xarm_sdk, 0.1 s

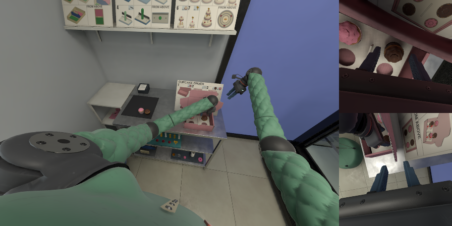R 998 -4 275, -15 40 -91, 94 35 -1, 35. L 910 115 83, 24 9 -97, 52 -85 5, 65. Base. Head 30 46. Camera 140 41 840, 60 35 -72, 50 -87 -1
right.set_servo_cartesian([998.0, -4.1, 274.7, -179.6, -25.1, 110.2])
right.set_gripper_position(274)
left.set_servo_cartesian([910.3, 115.2, 82.9, 177.1, -14.8, 32.4])
left.set_gripper_position(499)
base.move(0.0, 0.0, 0.0)
head.move(29.7, 45.7)

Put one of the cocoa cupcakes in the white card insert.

right.set_servo_cartesian([997.8, -4.0, 274.9, -179.5, -25.1, 110.2])
left.set_servo_cartesian([909.8, 114.8, 81.2, 177.6, -16.5, 32.8])
head.move(29.6, 45.8)
